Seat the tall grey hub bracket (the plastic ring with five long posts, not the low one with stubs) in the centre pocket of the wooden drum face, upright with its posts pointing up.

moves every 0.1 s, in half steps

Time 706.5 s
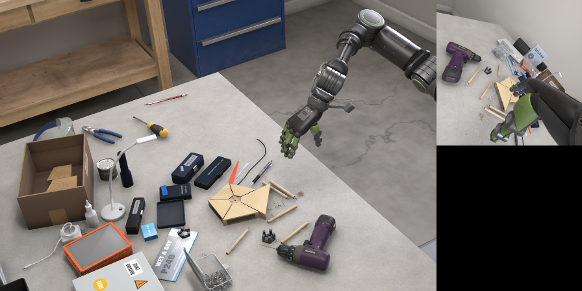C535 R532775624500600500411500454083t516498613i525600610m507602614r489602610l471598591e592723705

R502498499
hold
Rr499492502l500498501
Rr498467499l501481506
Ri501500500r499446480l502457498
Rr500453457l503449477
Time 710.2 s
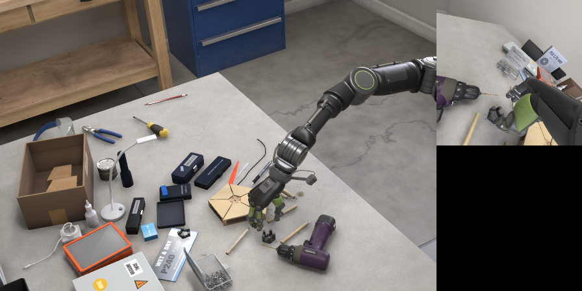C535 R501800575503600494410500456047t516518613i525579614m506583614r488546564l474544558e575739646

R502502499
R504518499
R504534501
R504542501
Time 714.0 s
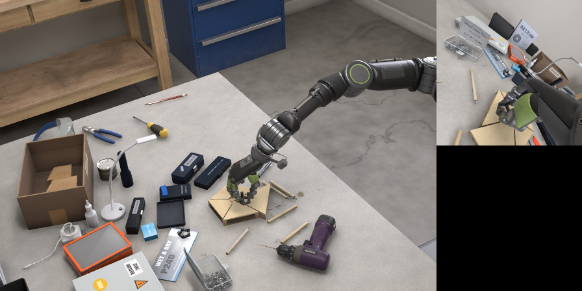C535 R484797603501600494400500492024t516528613i526566613m506571615r488546561l474544556e573738653

R465512565500520502500
R476516545501512502500
R488518522502506500500
R499516506
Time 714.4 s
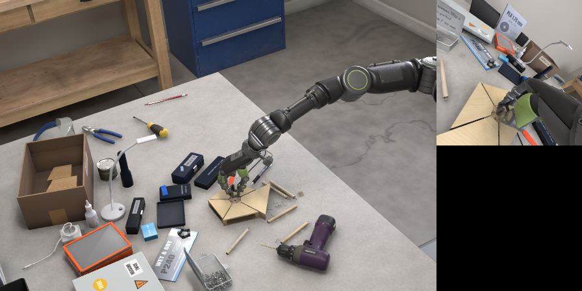C535 R478801614500600494400500503024t516528613i526566613m506571615r488546561l474544556e573743653

R503512497
R503510497
R502508499
hold
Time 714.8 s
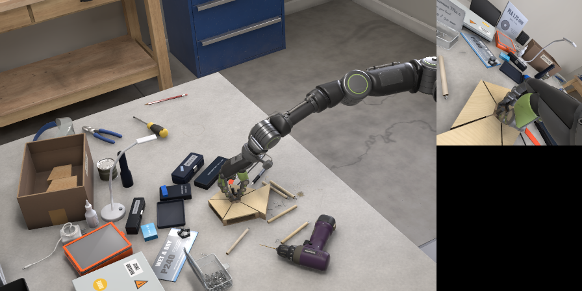C535 R478804614500600494400500503024t516528613i526566613m506571615r488546561l474544556e573745652

hold
R502498500
hold
hold
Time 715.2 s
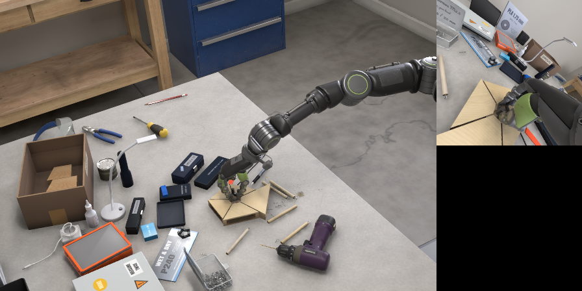C535 R478804614500600494400500503024t516528613i526566613m506571615r488546561l474544556e573745652

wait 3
R505502497
R505504497
R505506497
R502506499
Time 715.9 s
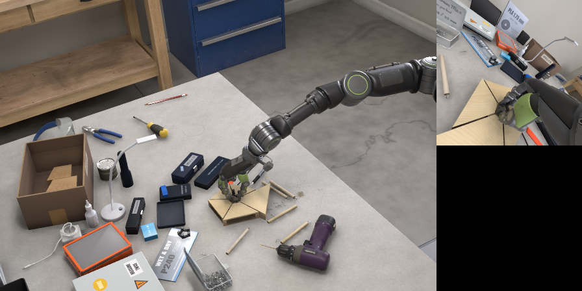C535 R478805613500600494400500503024t516528613i526566613m506571615r488546561l474544556e573745652

R502506499
R502504499
R502502499
hold
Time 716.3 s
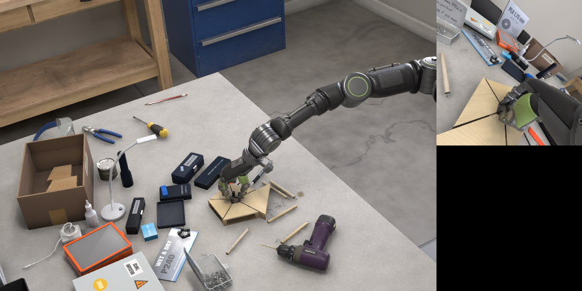C535 R478806613500600494400500503024t516528613i526566613m506571615r488546561l474544556e573746652

R504500499
hold
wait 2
Rt500502500m500498500
Rt500501500m500500501
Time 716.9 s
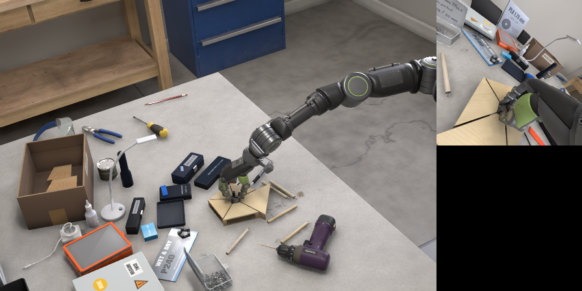C535 R478807613500600494400500503024t516528613i526566613m506571615r488546561l474544556e573746652

R502498500t500499500i500501500m500501500
Rt500498500i500502501m500502500
Rt500497500i500503500m500502499
Rt500497500i500504501m500503500
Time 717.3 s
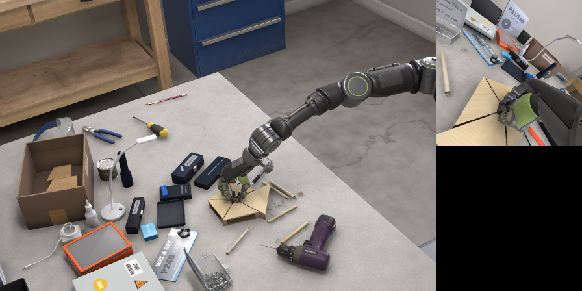C535 R478807613500600494400500503028t516526613i526568614m506573615r488546561l474544556e573746652

Rt500492500i500511500m500509499r500500501l500500501
Ri500513500m500509500r500500502l500500502
hold
Ri500506500r500500502
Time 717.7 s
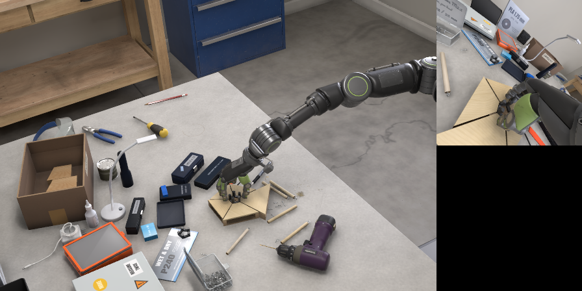C535 R478807613500600494400500503045t516519613i526579614m506581615r488546562l474544557e573746652

hold
hold
hold
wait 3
R502484499
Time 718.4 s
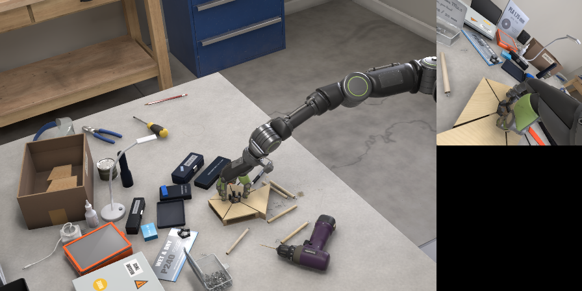C535 R478807613500600494400500503047t516518613i526582614m506582615r488546563l474544558e573746652

R502468499
R504448501
R508434502
R512422501e503456528
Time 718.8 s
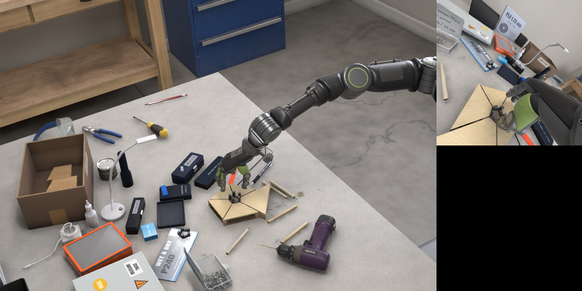C535 R479795613499600494400500503047t516518613i526582614m506582615r488546563l474544558e573740654

R520422501
R524438502
R526458503
R516480500
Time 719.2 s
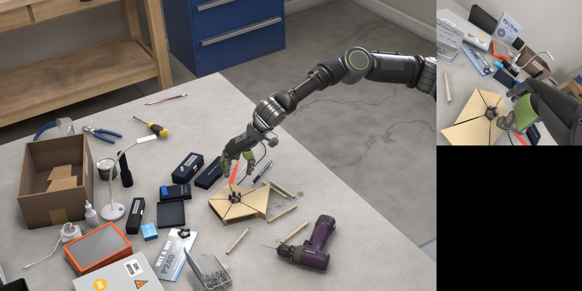C535 R483784614499600494400499503047t516518613i526582614m506582615r488546563l474544558e574731661

hold
R502498499
hold
hold
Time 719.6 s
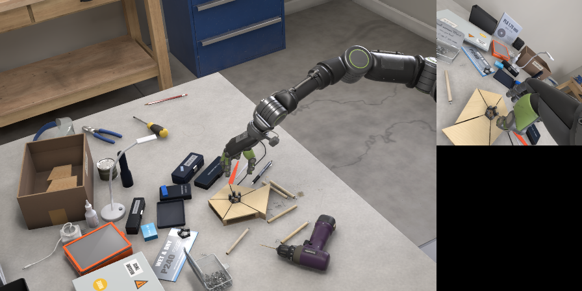C535 R483784614500600494400500503047t516518613i526582614m506582615r488546563l474544558e574730661

hold
hold
hold
hold
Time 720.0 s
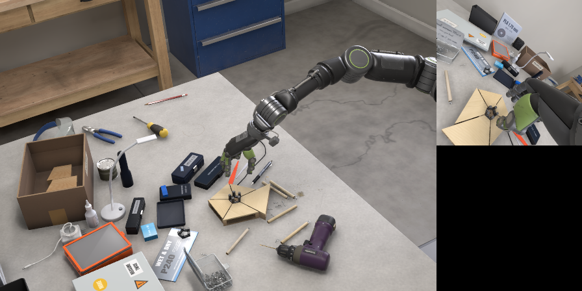C535 R483784614500600494400500503047t516518613i526582614m506582615r488546563l474544558e574730661

hold
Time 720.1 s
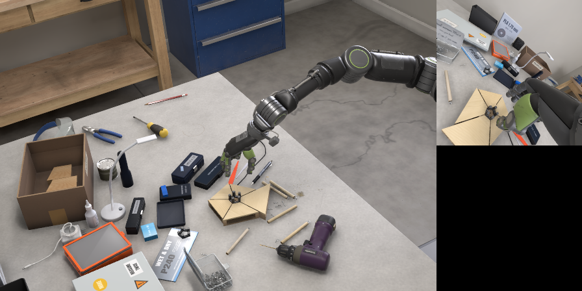C535 R483784614500600494400500503047t516518613i526582614m506582615r488546563l474544558e574730661

hold
hold
hold
hold
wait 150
done
